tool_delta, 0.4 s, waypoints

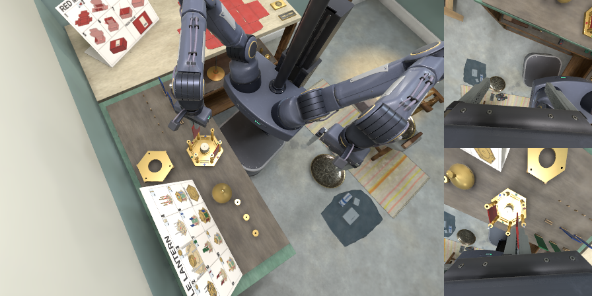R -61 668 324, 0 100 1, -89 0 46, 3. L 363 603 197, 0 100 0, -71 0 71, 110. Base. Camera 908, 5 94 33, 100 -5 0

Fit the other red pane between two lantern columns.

R507496589500501505497 L500500500 B500500500
